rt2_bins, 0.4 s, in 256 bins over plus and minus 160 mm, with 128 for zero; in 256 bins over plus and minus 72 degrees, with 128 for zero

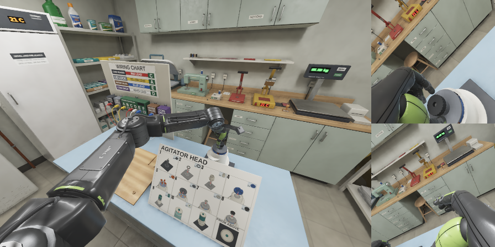R 442 -367 470, 40 83 -38, 90 -44 -4, 96, tips 15 -12 123, 21 106 124, 4 106 125, -13 107 122, -28 104 102. L 632 69 217, 1 2 -100, -97 26 -1, 28, tips 15 -17 124, 15 -77 125, 6 -43 74, -10 -40 66, -22 -40 59. Base. Camera 105 34 646, 77 35 -53, 41 -91 0

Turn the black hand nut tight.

0 128 128 128 128 128 128 0 128 128 128 128 128 128 128 128 128 128 128 128 128 128 128 128 129 128 128 128 128 201 128 124 128 128 132 128 128 128 128 128 128 128 128 128 128 128 128 128
